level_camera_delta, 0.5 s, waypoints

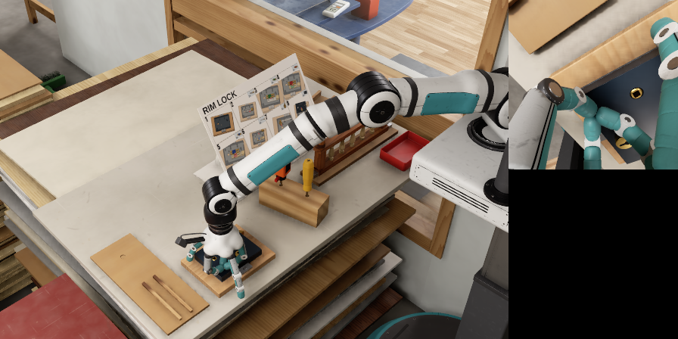R -82 1256 1108, 0 100 0, 67 0 75, 3, tips 0 -8 133, 89 -29 145, 7 8 133, -7 8 133, -89 -29 145. Base. Camera 1303, 0 64 77, 100 0 0

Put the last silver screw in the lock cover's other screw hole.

R499500498500500500497t500503498i500500500m497497497r503498497l499500500 B500500500
